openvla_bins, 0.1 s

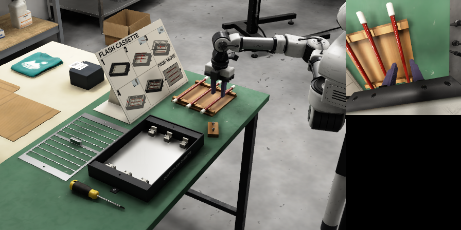R 184 -92 1914, 0 84 54, 81 32 -49, 33. Base. Camera 1020, 0 -84 -54

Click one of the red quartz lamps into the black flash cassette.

127 129 128 129 129 128 77 128 128 128
